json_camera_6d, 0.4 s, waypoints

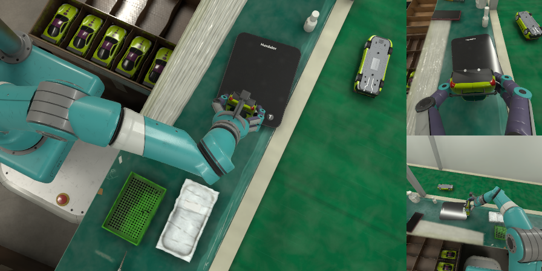R 85 -65 951, 32 -47 82, 90 43 -10, 60, tips 0 -39 122, 10 35 123, -10 36 123. Camera 1047, -1 -21 -98
{"arm": {"position": [0.085, -0.065, 0.951], "rotation": [0.309, -0.770, -0.559, 0.896, 0.432, -0.101], "gripper": 0.060, "thumb": [0.000, -0.039, 0.122], "index": [0.010, 0.035, 0.123], "middle": [-0.010, 0.036, 0.123]}}

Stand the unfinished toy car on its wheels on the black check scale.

{"arm": {"position": [0.107, -0.110, 0.962], "rotation": [0.307, -0.769, -0.561, 0.896, 0.433, -0.103], "gripper": 0.046, "thumb": [0.000, -0.032, 0.122], "index": [0.010, 0.027, 0.123], "middle": [-0.010, 0.034, 0.123]}}
